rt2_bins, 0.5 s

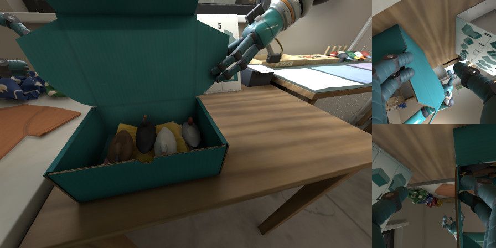R 517 -168 146, 17 73 -66, -97 24 1, 69, tips 0 -44 145, 12 43 147, -12 42 147. L 540 232 187, 11 -76 -65, 88 -23 42, 52, tips 0 35 145, 12 -34 146, -12 -34 146. Base. Head -12 38. Camera 189 -18 237, 77 -16 -61, -21 -98 0

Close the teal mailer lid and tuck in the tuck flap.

0 123 126 129 128 128 128 114 128 128 128 128 128 128 128 128 128 127 135 125 131 163 166 149 128 128 128 128 128 128 128 128 128 128 128 128 128 128
